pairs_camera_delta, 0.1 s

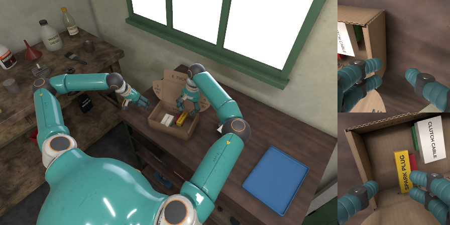R 88 -11 1047, -11 65 75, -79 -51 33, 37, tips 0 -27 145, 12 26 146, -12 26 147. L -137 -36 1108, 40 42 81, -85 -16 50, 27, tips 0 23 145, 12 -22 147, -12 -22 147. Base. Camera 1735, -4 -66 -75

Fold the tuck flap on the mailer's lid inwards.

R: position x=+23 y=-2 z=-32 rotation rx=-4.7 ry=-1.3 rz=+16.7 grip=+1 thumb thumb_x=+0 thumb_y=+0 thumb_z=+0 index index_x=+0 index_y=+1 index_z=+0 middle middle_x=+0 middle_y=+1 middle_z=+0 | L: position x=+7 y=+4 z=-2 rotation rx=+0.3 ry=+0.7 rz=+0.0 grip=+1 thumb thumb_x=+0 thumb_y=+0 thumb_z=+0 index index_x=+0 index_y=+0 index_z=+0 middle middle_x=+0 middle_y=+0 middle_z=+0 | base forward=+0 left=+0 turn_left=+0.0
